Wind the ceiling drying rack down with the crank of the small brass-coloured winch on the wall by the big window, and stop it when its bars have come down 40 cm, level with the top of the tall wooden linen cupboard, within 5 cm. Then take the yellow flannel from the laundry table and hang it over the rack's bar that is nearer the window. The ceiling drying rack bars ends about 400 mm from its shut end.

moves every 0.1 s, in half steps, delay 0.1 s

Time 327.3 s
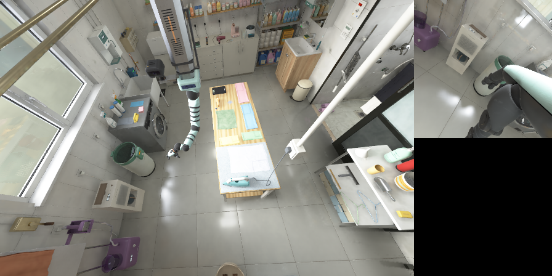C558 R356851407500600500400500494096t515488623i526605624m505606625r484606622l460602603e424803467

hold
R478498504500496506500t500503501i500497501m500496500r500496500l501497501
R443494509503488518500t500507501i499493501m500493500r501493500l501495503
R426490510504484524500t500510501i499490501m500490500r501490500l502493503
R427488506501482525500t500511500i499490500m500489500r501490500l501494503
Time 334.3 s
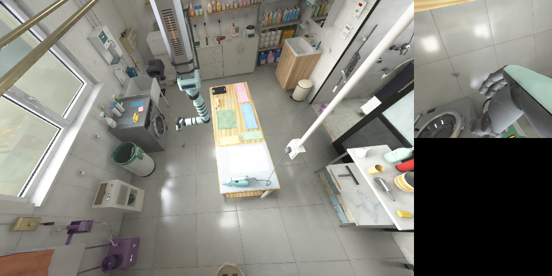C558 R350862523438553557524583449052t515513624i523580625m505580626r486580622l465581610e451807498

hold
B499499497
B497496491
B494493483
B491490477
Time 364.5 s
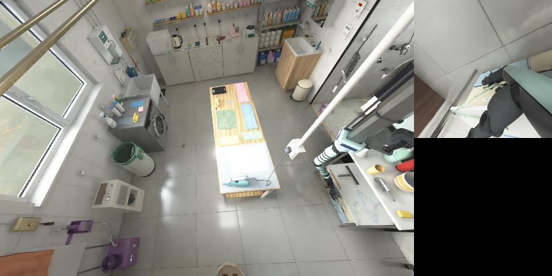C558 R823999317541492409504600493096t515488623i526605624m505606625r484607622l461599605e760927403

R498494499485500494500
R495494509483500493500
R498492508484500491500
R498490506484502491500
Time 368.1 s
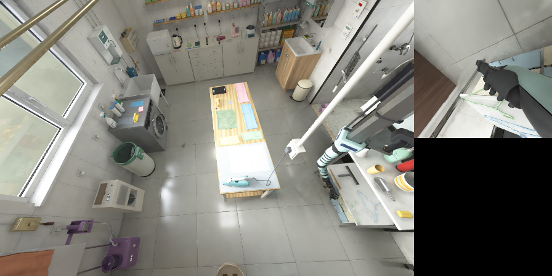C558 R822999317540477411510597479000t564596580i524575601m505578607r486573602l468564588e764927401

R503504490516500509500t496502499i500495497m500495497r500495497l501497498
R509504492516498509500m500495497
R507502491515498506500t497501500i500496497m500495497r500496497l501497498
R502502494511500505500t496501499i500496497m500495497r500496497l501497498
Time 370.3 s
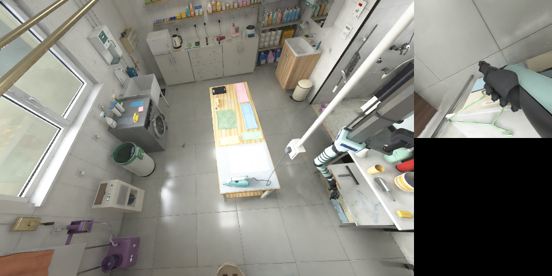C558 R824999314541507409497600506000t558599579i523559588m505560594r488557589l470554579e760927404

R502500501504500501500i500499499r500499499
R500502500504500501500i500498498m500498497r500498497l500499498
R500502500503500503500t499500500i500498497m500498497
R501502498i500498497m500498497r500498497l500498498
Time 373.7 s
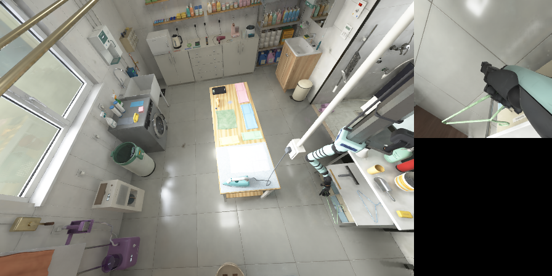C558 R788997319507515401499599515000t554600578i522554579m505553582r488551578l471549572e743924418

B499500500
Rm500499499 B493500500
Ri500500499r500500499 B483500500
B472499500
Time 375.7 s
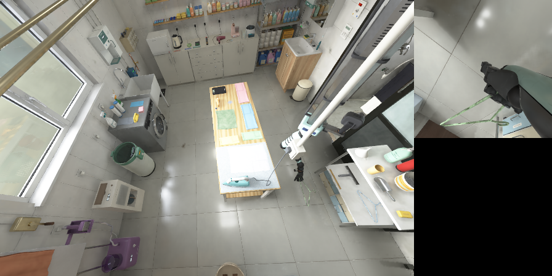C558 R730997363508514401499599514000t554600578i522554578m505552581r488552576l471549572e684924462

hold
hold
hold
hold
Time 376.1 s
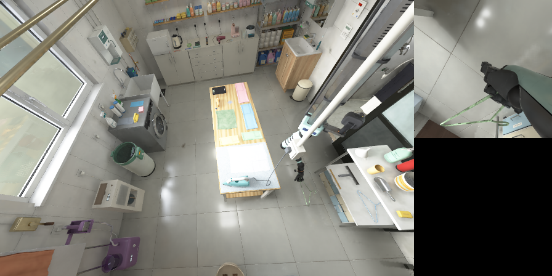C558 R729997363507514401499599514000t554600578i522554578m505552581r488552576l471549572e684924462

R500498500
R500492500e500492500
R500486500e500484500
R500480500e500478500
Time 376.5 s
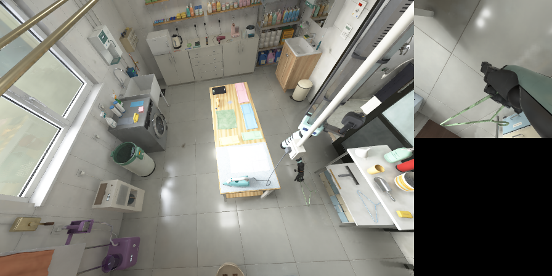C558 R729995363507514401499599514000t554600578i522553578m505552581r488552576l471549572e683922462

R500474500e500474500
R500466500e500466500
R500460500e500460500
R500456500e500458500
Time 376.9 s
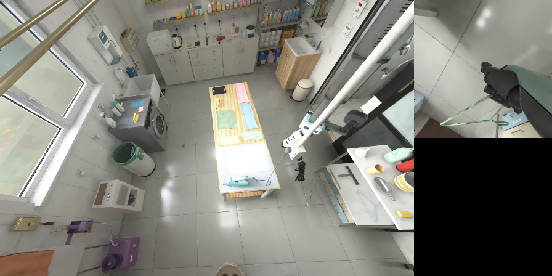C558 R729988363507514401499599514000t554600578i522554578m505552581r488552576l471549572e683915462

R500452500e498458501
R500452500e498458501
R500454500e498458501
R500456500e500460500
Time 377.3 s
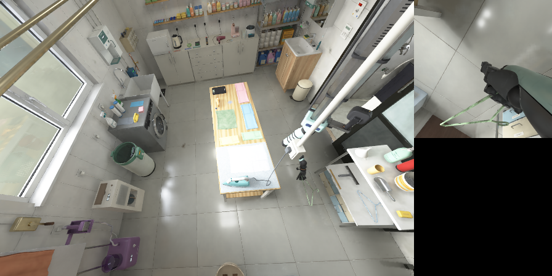C558 R729977363508514401499599514000t554600578i522554578m505552581r488552576l471549572e683905463

R500458500e500460500
R500460500e500460500
R500464500e502460499
R500462500e502460499
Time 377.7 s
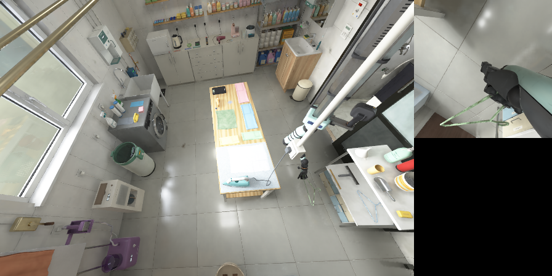C558 R729968364507514401499599514000t554600578i522553578m505552581r488552576l471549572e683896463

R500458500e500460500
R500458500e500460500
R500462500e502460501
R500460500e500460500
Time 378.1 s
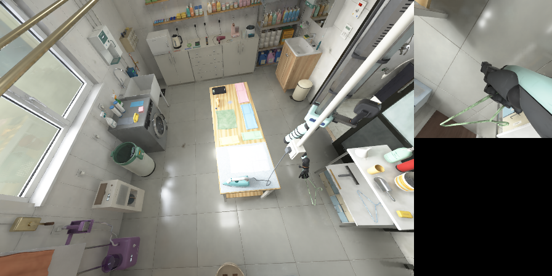C558 R729959364508514401499599514000t554600578i522554578m505552581r488552576l471549572e683887463

R500460500e500460500
R500460500e500460500
R500462500e502460501
R501458498e500460500
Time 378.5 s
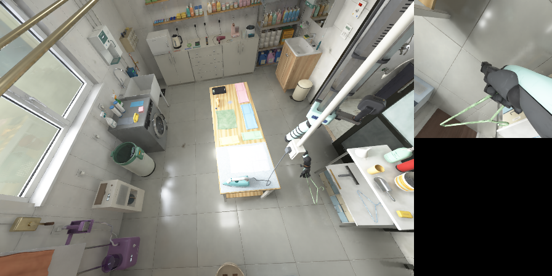C558 R729950364508514401499599514000t554600578i522553578m505552581r488552576l471549572e683878463

R500458500e500460500
R500460500e500460500
R500462500e500460500
R500458500e500460500
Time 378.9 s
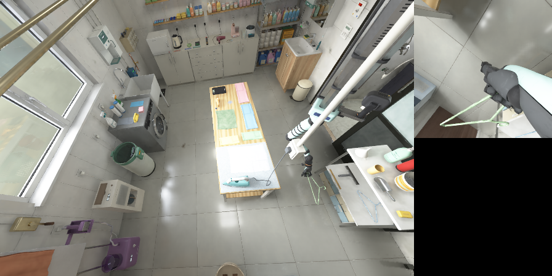C558 R729941363507514401499599514000t554600578i522553578m505552581r488552576l471549572e683869463

R500460500e500460500
R500462500e500460500
R500460500e500460500
R500460500e500460500
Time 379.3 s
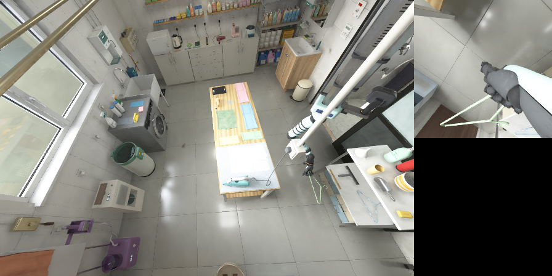C558 R729932363507514401499599514000t554600578i522553578m505552581r488552576l471549572e683860463

R500460500e500460500
R500460500e500460500
R500460500e500460500
R500460500e500460500
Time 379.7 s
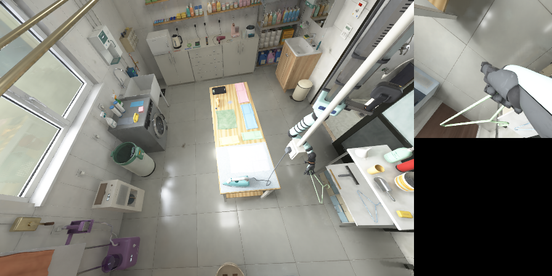C558 R729923364507514401499599514000t554600578i522553578m505552581r488552576l471549572e683851463

R500460500e500460500
R500462500e500460500
R500460500e500460500
R500460500e500460500
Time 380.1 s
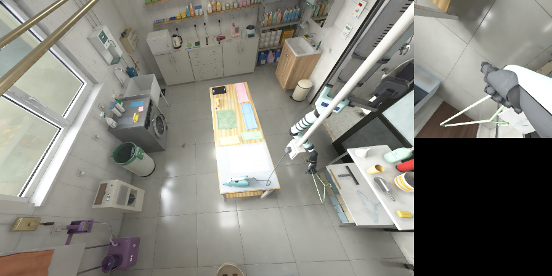C558 R729914364507514401499599514000t554600578i522553578m505552581r488552576l471549572e683843463

R500458500e500460500
R500460500e500460500
R500462500e502460501
R500466500e502460499
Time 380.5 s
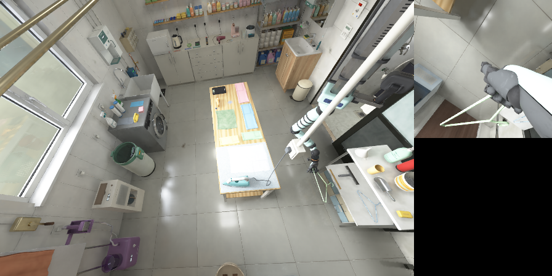C558 R729905364507514401499599514000t554600578i522553578m505552581r488552576l471549572e683834463

R501470498e505460497
R501478498e505470497
R500484500e500482500
R499490502e498492501
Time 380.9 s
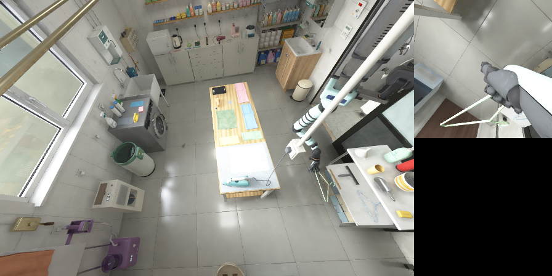C558 R729900363507514401499599514000t554600578i522553578m505552581r488552576l471549572e684827462

hold
hold
R527486479502500494500
R551474459505502489500
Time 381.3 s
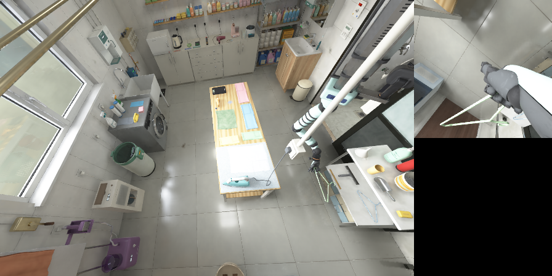C558 R731899362508515401501599515000t554600578i522553578m505552581r488552576l471549572e685827462

R561466447505502489500l500500499
R554466449503500488500
R548462447503500488500
R547456445503500490500
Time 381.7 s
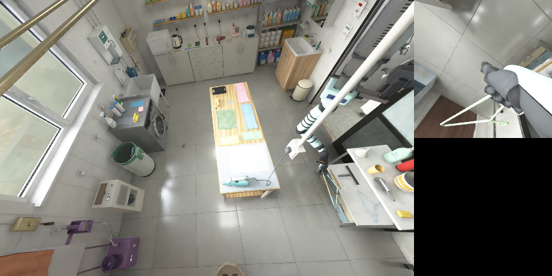C558 R744891350508517402510598518000t554600578i522553578m505552581r488552576l471549571e694829456

R545454444503500490500
R541452445501500490500
R537448442500500492500
R534444441500498492500
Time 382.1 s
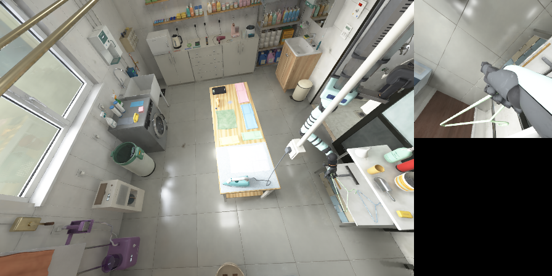C558 R753881338509518402516597519000t554600578i522553578m505552581r488552576l471549571e702830448

R529442442500498492500
R522440444500498494500
R521436441497498495500
R517436440497498495500
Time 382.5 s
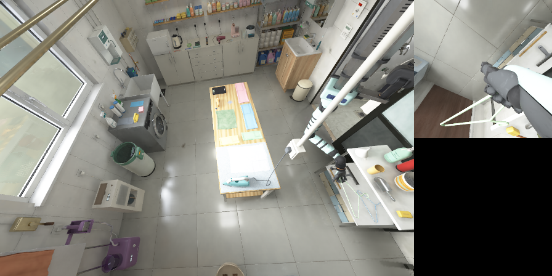C558 R758867324512517402521596519000t554600578i522553578m505552581r488552576l471549571e708829439

R512434443497498495500
R508430444497498497500
R505428445497498497500
R501428446497498497500
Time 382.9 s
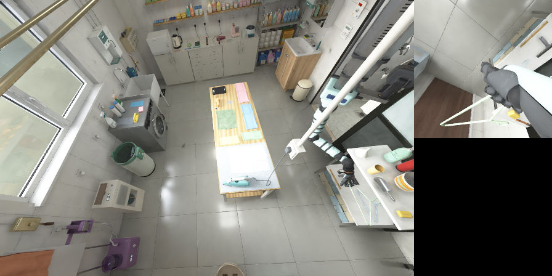C558 R760852312514514402523596517000t554600578i522553578m505552581r488552576l471549571e713827429

R494426448496498499500
R492424448494498498500
R489424451494498500500
R484422454
